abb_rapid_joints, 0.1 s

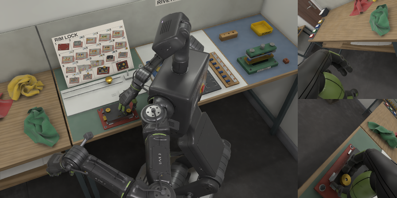R joints 38 40 -75 134 28 -68 31, 291 -27 873, 0 -1 -100, 57 82 0, 30, tips 19 24 124, 23 70 126, 5 69 125, -10 42 57, -22 40 52. L joints 87 119 -74 123 95 -63 6, 299 485 1101, 0 -1 -100, -100 0 0, 36, tips 15 -21 125, 24 -72 126, 6 -72 126, -10 -40 66, -22 -39 60. Torso joints 470. Base. Camera -233 861 2169, 27 -59 -76, -92 -39 -2
T_ROB_R: MoveAbsJ [37.7,40.3,-75.2,134.0,28.4,-68.3,31.3], vmax, fine, tool0;
T_ROB_R: g_MoveTo 29.9;
T_ROB_R: Set_thumb [19.3,24.5,124.0];
T_ROB_R: Set_index [23.3,69.8,125.5];
T_ROB_R: Set_middle [4.8,69.1,124.8];
T_ROB_R: Set_ring [-9.9,41.8,57.4];
T_ROB_R: Set_little [-21.9,40.4,52.1];
T_ROB_L: MoveAbsJ [86.8,118.6,-73.9,123.0,95.3,-63.2,6.0], vmax, fine, tool0;
T_ROB_L: g_MoveTo 36.4;
T_ROB_L: Set_thumb [15.5,-20.7,124.8];
T_ROB_L: Set_index [24.2,-72.0,125.5];
T_ROB_L: Set_middle [6.1,-72.3,125.5];
T_ROB_L: Set_ring [-9.8,-40.2,65.9];
T_ROB_L: Set_little [-21.5,-39.3,59.6];
Set_torso [470.2];
Set_base [0.0,0.0,0.0];

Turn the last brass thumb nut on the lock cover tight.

T_ROB_R: MoveAbsJ [47.4,42.9,-79.4,128.3,50.8,-57.0,5.2], vmax, fine, tool0;
T_ROB_R: g_MoveTo 33.8;
T_ROB_R: Set_thumb [15.9,23.2,124.0];
T_ROB_R: Set_index [23.2,71.0,125.5];
T_ROB_R: Set_middle [5.8,71.1,125.8];
T_ROB_R: Set_ring [-9.9,40.8,60.4];
T_ROB_R: Set_little [-20.9,39.4,55.1];
T_ROB_L: g_MoveTo 36.5;
T_ROB_L: Set_index [24.2,-72.1,125.6];
T_ROB_L: Set_middle [6.1,-72.1,125.5];
T_ROB_L: Set_ring [-9.8,-40.3,65.4];
T_ROB_L: Set_little [-21.4,-39.3,59.3];
Set_base [0.1,0.0,0.0];
